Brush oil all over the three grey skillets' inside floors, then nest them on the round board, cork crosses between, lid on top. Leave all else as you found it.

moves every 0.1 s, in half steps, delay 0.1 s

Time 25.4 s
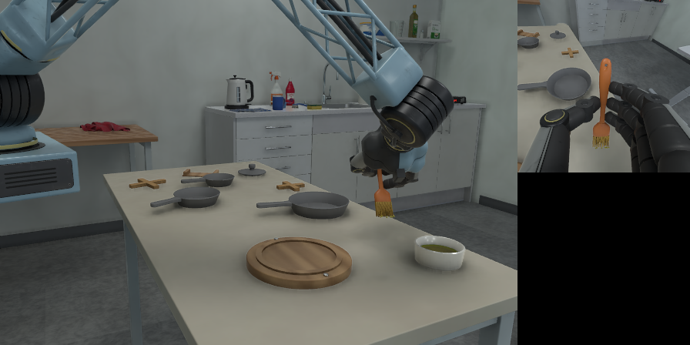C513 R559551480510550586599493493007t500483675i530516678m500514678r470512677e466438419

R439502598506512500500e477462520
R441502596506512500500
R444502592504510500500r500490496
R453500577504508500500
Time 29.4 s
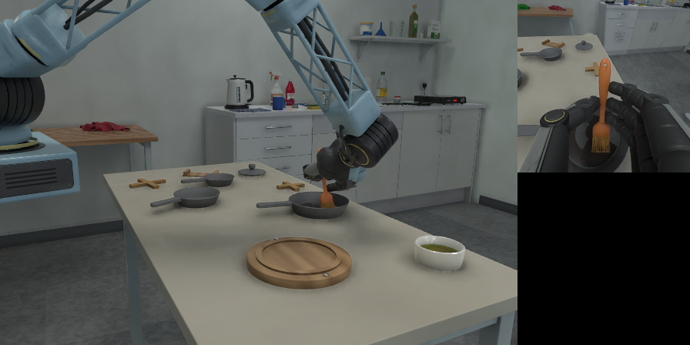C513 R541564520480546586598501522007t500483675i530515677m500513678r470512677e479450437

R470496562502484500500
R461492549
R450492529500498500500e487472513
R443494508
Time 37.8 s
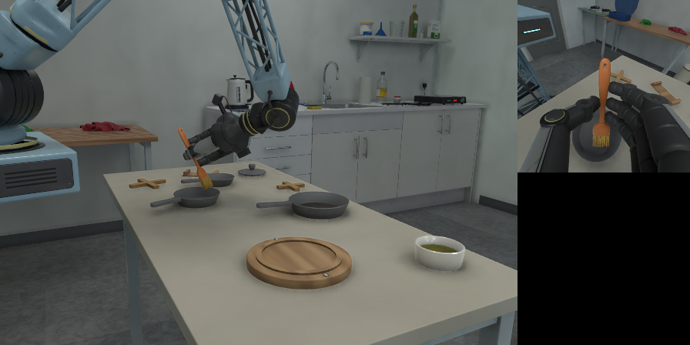C513 R455552532422545543545494589007t500482675i530515677m500513678r470512678e464426454

hold
hold
hold
R500518500502498500500
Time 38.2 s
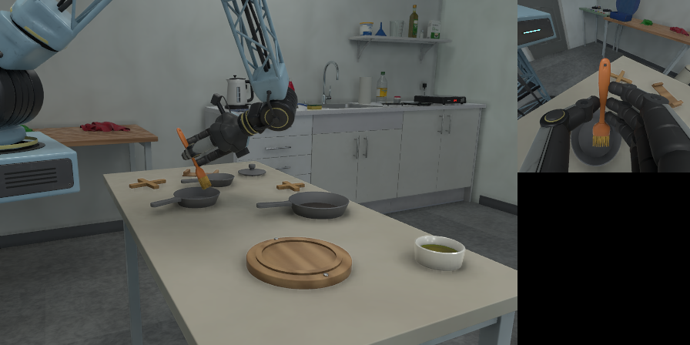C513 R455552532421545542544494589007t500482675i530515677m500513678r470512678e465427454

R498536498506496498500
R498544498506494498500
R496536500504494498500
R483526511e511512517
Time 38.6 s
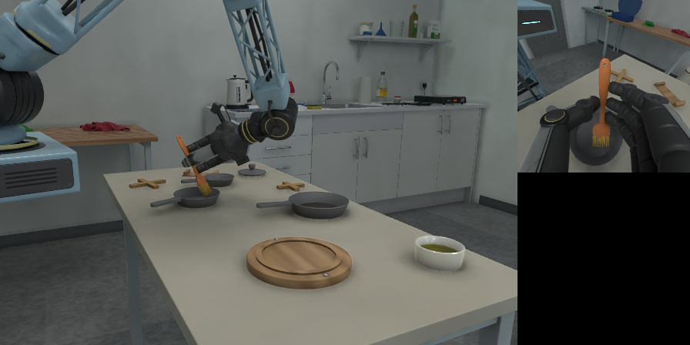C513 R455558532420544541542491590007t500482675i530515677m500513678r470512678e469431454

R471516520
R458510527500500498500
R452506527
R449504515
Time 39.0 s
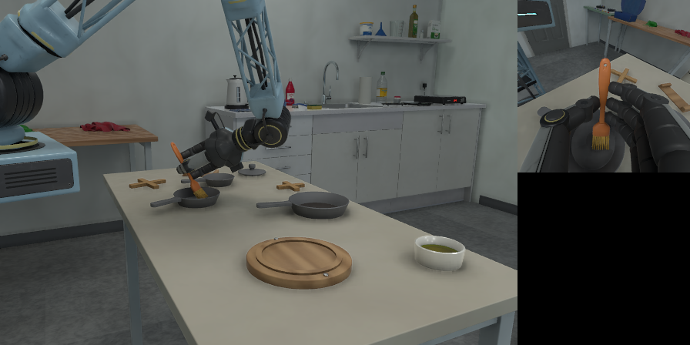C513 R448562536420545540540490591007t500482675i530515677m500513678r470512678e470433458

R452502497
R466500472
R485502457
R509504451500494500500
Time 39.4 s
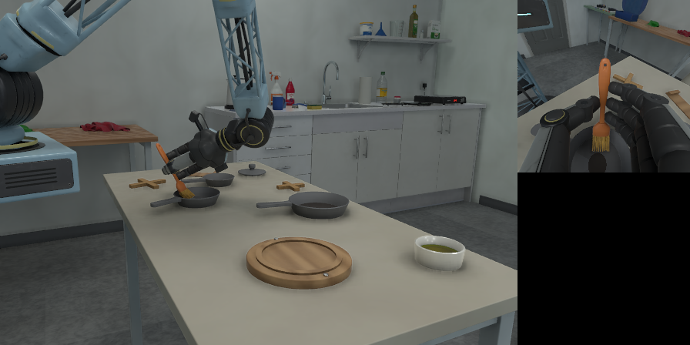C513 R440563534420545541541490591007t500482675i530515677m500513678r470512678e468431456

R529506456500488500500
R548506471500480500500
R555504490498474502500
R551502516492470501500
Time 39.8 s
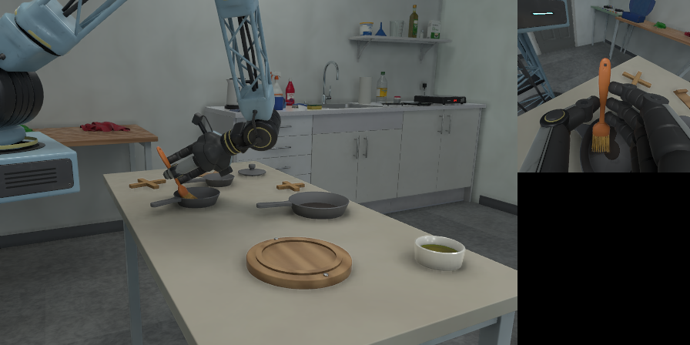C513 R446564526417545533532489594007t500482675i530515677m500513677r470512677e471434457

R540500537486470503500
R513500549482470503500
R488500551482470501500
R463500540488470499500
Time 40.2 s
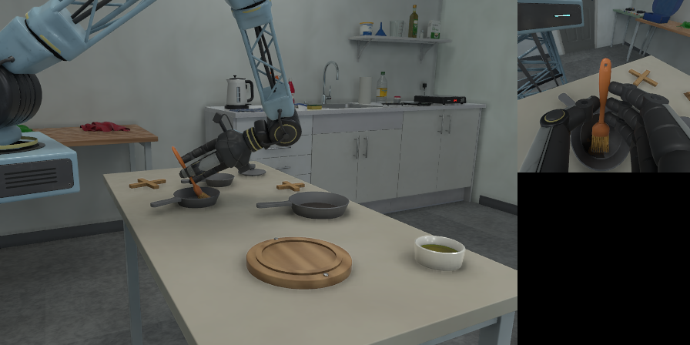C513 R452564532411545510511500599007t500482676i530515678m500513677r470512677e474439473

R448498523494472500500
R446496498498476500500
R451494479500482500500
R466494464500490500500
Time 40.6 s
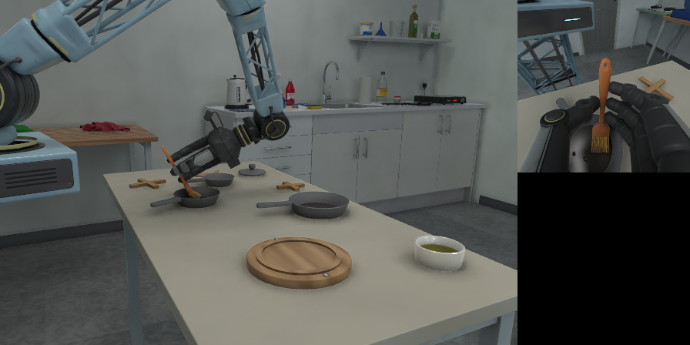C513 R442563535412546492493504600007t500482676i530515678m500513677r470512677e471437481

R483496455
R509500455
R529504462
R547506485
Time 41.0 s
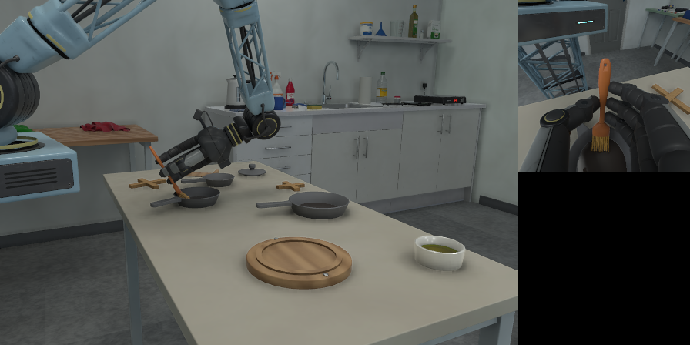C513 R441563526412546490490504599007t500482676i530515678m500513677r470512677e470436477

R554504506
R549498515
R537490517500498500500
R519464513504498500500
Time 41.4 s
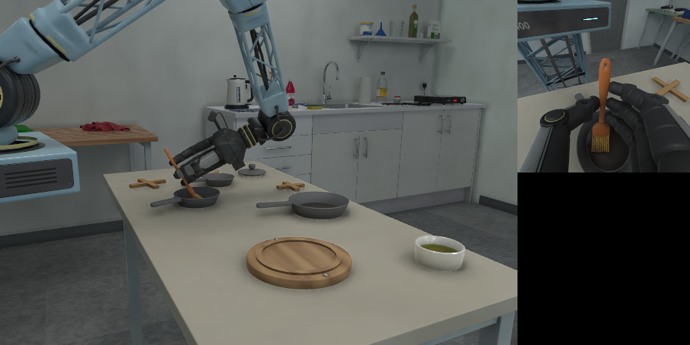C513 R451563527412546489490504599007t500482676i530515678m500513677r470512677e473439478

R503438510508500503500
R495428508510500503500
R494436506508500503500
R496458504
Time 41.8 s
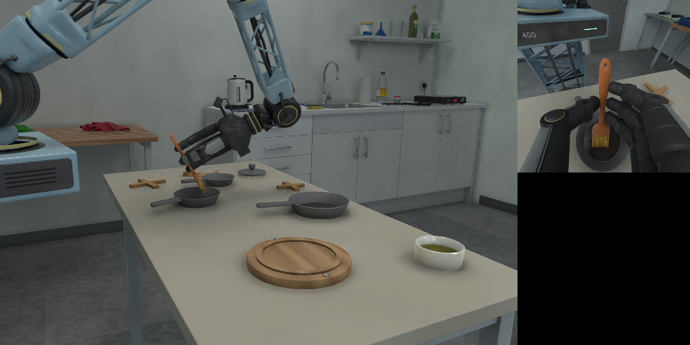C513 R452551529411546491489498599007t500482676i530515678m500513677r470512677e467431474

R498478502502500500500
hold
R500498500
hold
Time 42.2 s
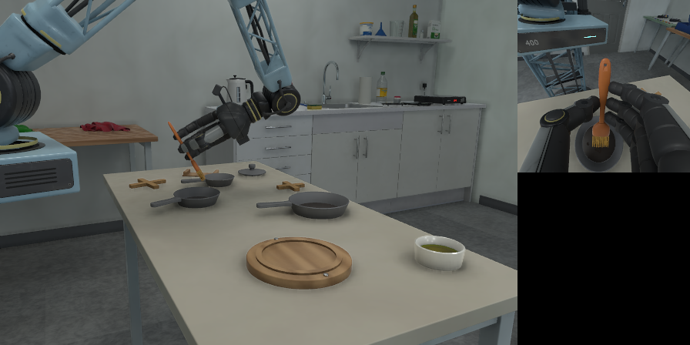C513 R452547529412546492489497599007t500482676i530515678m500513677r470512677e466430474

hold
R505502516
R510504537
R514508563
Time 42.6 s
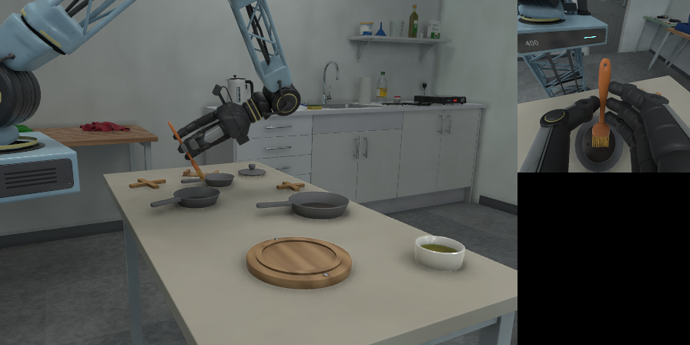C513 R452547530411546492490497599007t500482676i530515678m500513677r470512677e466430474

R518510583
R521512596
R521512600
R521512600
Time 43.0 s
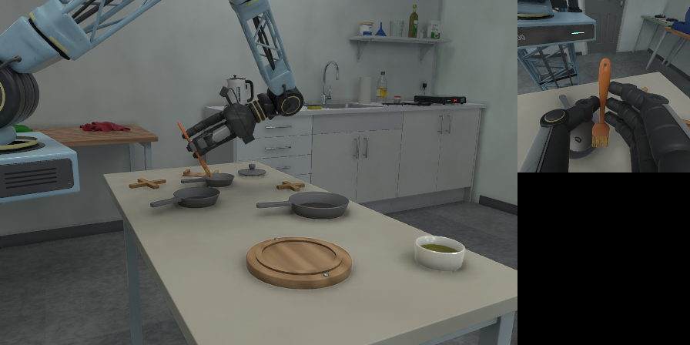C513 R456549549411546491489497599007t500482676i530515678m500513677r470512677e471440486

R521512600
R521512598
R520510590
R515508573
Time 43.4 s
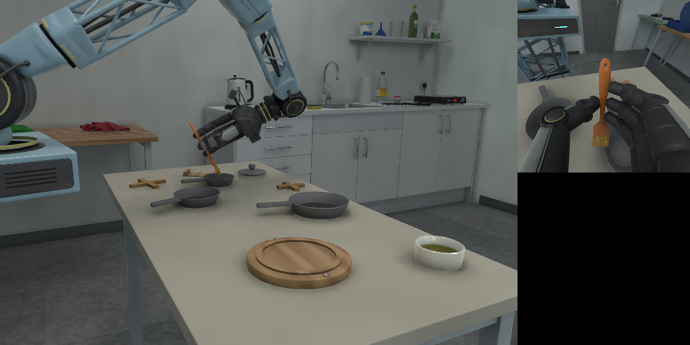C513 R461552569411546491489498599007t500482676i530515678m500513677r470512677e474451499

R510506553i500490495m500488495r500492496
R506504530
R503502514
hold
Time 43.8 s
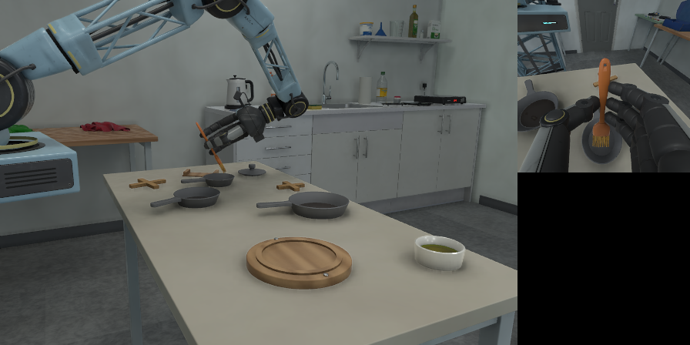C513 R463553579411546491489497599007t500482676i530515677m500513677r470512677e475455504

hold
hold
hold
R500516502494500500500
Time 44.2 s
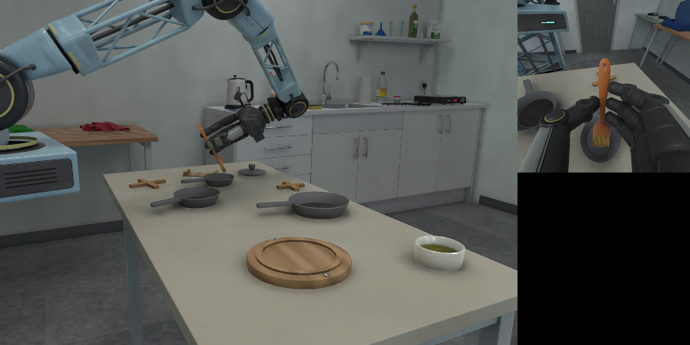C513 R463553579411546492489497599007t500482676i530515677m500513677r470512677e475455504

R500534506490498499500
R499540508488496499500
R496534506490496499500
R486524495494498498500
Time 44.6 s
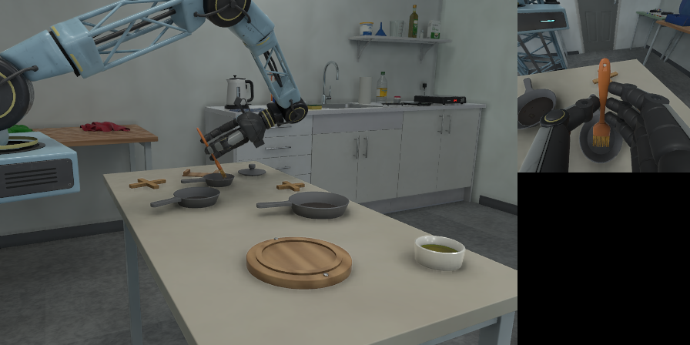C513 R463559580412545487488504599007t500482676i530515677m500513677r470512677e475461509

R473516486
R463510483
R459506487500500500500
R466504506
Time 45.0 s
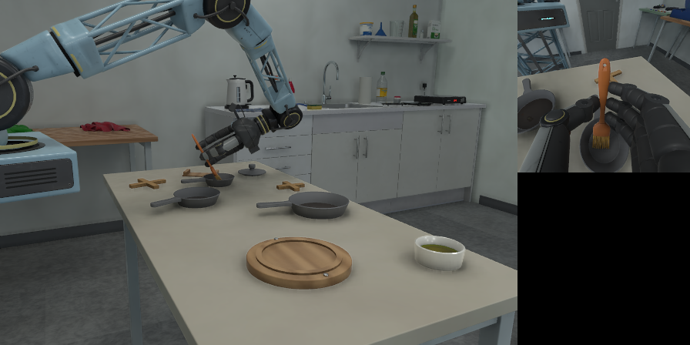C513 R457562578412546486487505599007t500482676i530515677m500513677r470512677e474458508

R478502523500502500500
R498504532500508500500
R518506529500518500500
R535504514502526500500
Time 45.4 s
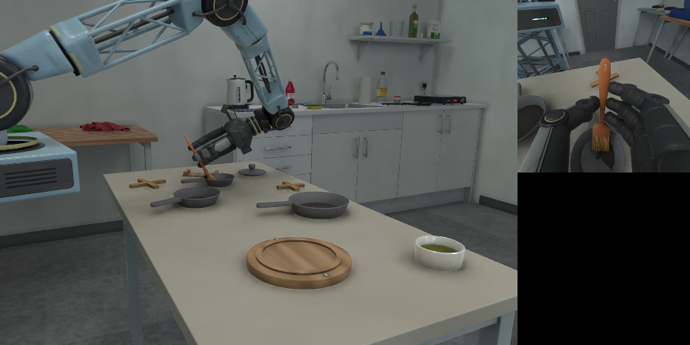C513 R454563582412546489491506599007t500482676i530515677m500513677r470512677e474459510

R540502497506530500500
R530500478512530499500t500520491i500491497r500492497
R512500467518530499500
R488500469518530497500e503454424
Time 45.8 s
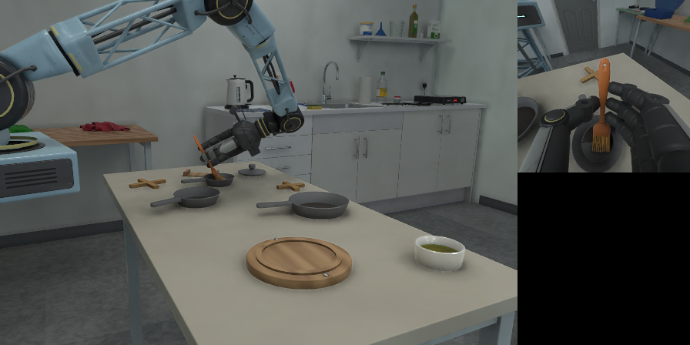C513 R460564581412546510511500599007t500482675i530515677m500513677r470512677e478456497

R469500480514532499500
R462496501506530498500
R469494516502526500500
R486494531500518500500
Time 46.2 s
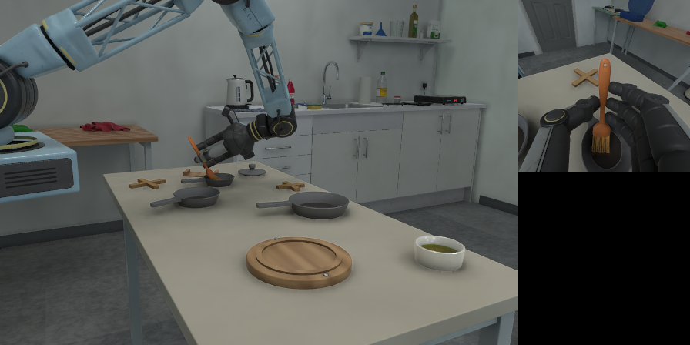C513 R455563580417545532532492595007t500483675i530515677m500513677r470512677e476447487

R500496532500510500500
R519502521
R532506506
R535502492500502500500
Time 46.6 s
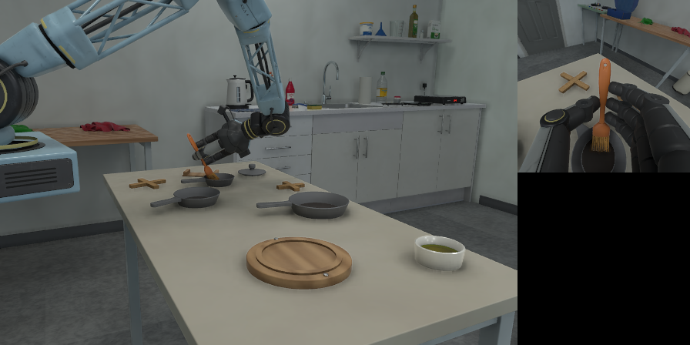C513 R456563585419545537537493592007t500482675i530515677m500513677r470512677e477449488

R529488486
R513462489496500502500
R502440496494500504500
R496432502492500503500
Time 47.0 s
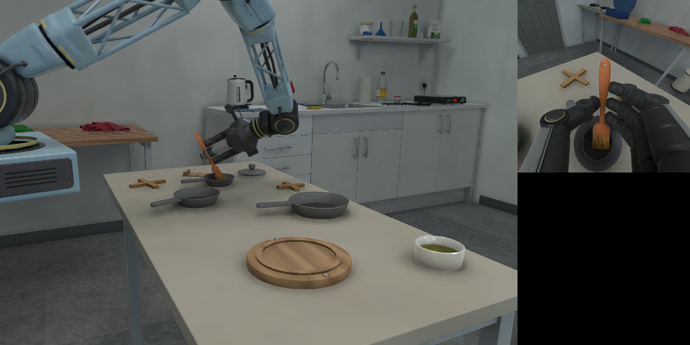C513 R461558583419545536538494592007t500482675i530515677m500513677r470512677e475445486

R496440500494500502500
R496460500496500502500
R498480502
hold
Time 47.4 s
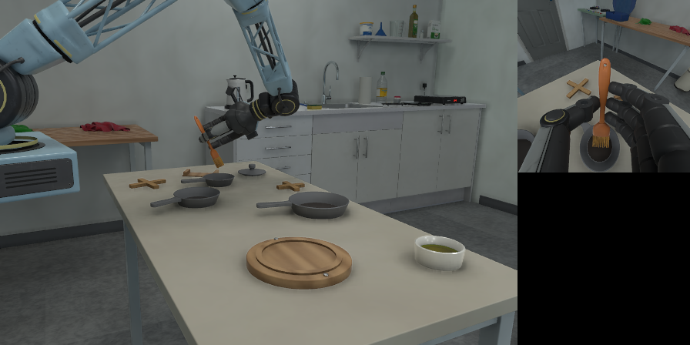C513 R460548583418546535539499592007t500482675i530515677m500513677r470512677e471439486

R500498500
hold
hold
R497504508498498494500
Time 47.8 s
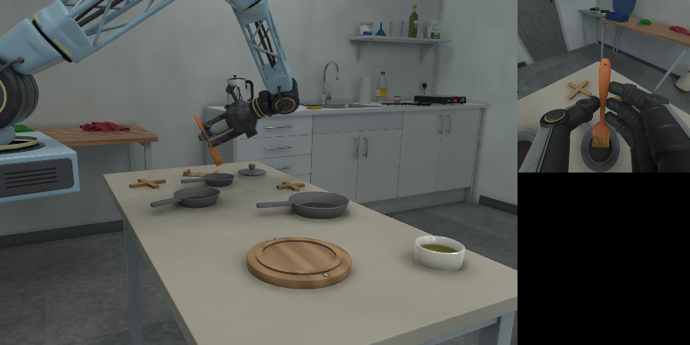C513 R460548583418546535539499592007t500482675i530515677m500513677r470512677e471439486

R495510516495496484500
R490514525494494472500
R488518529492494465500
R486520533490494463500
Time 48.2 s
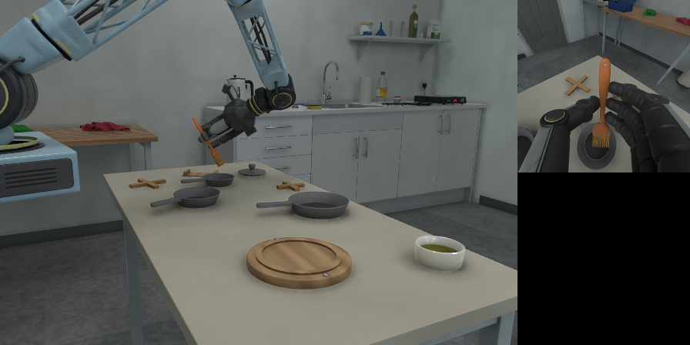C513 R459550587424557531535496593007t500482675i530515677m500513677r470512677e465434492

R486520535491494461500
R486520533493494461500
R486520531493494461500
R488520533493494461500
